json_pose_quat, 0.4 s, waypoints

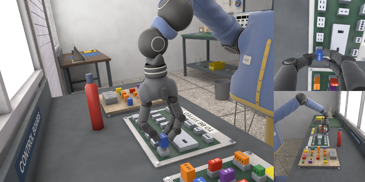R 752 309 1016, -3 -1 -100, -100 -6 3, 17, tips 0 -20 175, 15 19 177, -15 19 177. Base. Camera 932 838 1330, -21 -93 -30, -96 25 -11
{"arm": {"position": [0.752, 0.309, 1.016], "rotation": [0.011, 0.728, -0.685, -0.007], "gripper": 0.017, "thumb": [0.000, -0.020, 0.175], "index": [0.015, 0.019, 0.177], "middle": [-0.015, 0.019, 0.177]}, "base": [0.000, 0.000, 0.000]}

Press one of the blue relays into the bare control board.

{"arm": {"position": [0.752, 0.308, 1.017], "rotation": [0.013, 0.727, -0.687, -0.007], "gripper": 0.003, "thumb": [0.000, 0.005, 0.163], "index": [0.015, -0.001, 0.169], "middle": [-0.015, -0.001, 0.169]}}
